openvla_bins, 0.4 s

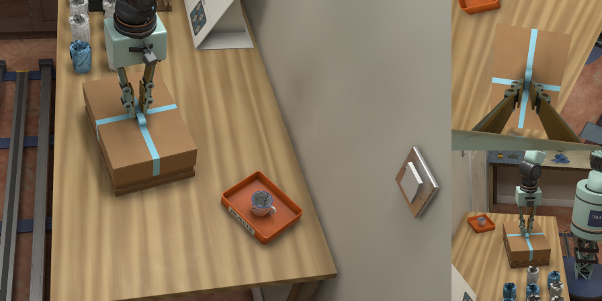R -217 -108 1317, -11 66 74, -92 23 -33, 17. Camera 1067, 11 -66 -74

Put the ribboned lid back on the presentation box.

127 133 133 128 128 128 11
